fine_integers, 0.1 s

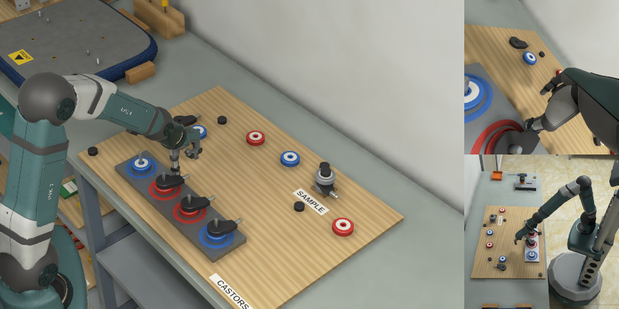R 450 323 61, 0 0 -100, 79 62 0, 39, tips 15 9 125, 15 84 125, 6 44 74. Base. Camera 174 -992 1264, 22 72 -66, 96 -29 0
45027,32340,6119,13720,28228,-6,3943,1521,944,12450,1528,8410,12549,650,4364,7394,0,0,0

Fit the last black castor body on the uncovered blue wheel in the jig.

45135,33053,7607,13718,28225,-1,3955,1521,1044,12450,1531,8431,12550,651,4365,7406,16,0,-6
